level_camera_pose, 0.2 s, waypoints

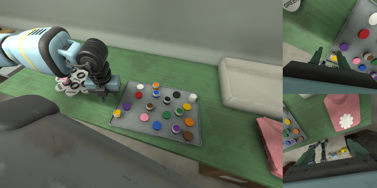R 394 230 54, 0 100 0, 91 0 -42, 110. L -132 388 277, 0 100 1, 100 0 -1, 47. Base. Head 25 52. Camera 1313, 0 78 62, 100 0 0
R599558264500600500591500458110 L467597319500600501600500499047 B500500500 E500500

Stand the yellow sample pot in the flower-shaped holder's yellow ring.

L474600310500600500600500498047
